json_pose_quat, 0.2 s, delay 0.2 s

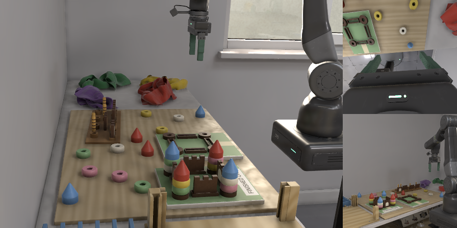R 434 -249 1089, 0 0 -100, 0 -100 0, 110. Base. Camera 796 1190 1339, -18 -93 -31, -98 18 4
{"arm": {"position": [0.434, -0.249, 1.089], "rotation": [0.001, -1.000, 0.000, 0.001], "gripper": 0.110}, "base": [0.000, 0.000, 0.000]}

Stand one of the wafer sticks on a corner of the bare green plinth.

{"arm": {"position": [0.453, -0.242, 1.083], "rotation": [0.001, -1.000, -0.009, 0.001], "gripper": 0.070}}
